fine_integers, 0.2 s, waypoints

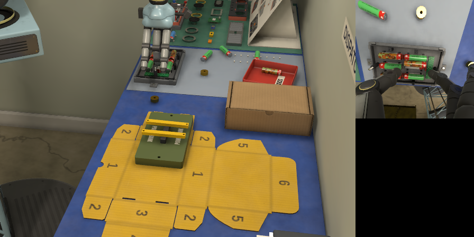R 554 -18 889, 0 0 -100, -52 -85 0, 67, tips 0 -46 176, 30 125 157, 0 44 178, -30 125 157. Base. Camera 18 -1348 1610, 34 75 -57, 91 -41 0
55371,-1801,88947,30242,-8507,24,6702,0,-4595,17550,3035,12492,15667,0,4437,17797,-3034,12480,15694,0,0,0

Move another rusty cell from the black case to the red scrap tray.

55913,-2069,88935,30203,-8638,23,7221,0,-4871,17547,3034,12482,15677,0,4642,17795,-3034,12478,15710,-2,0,0
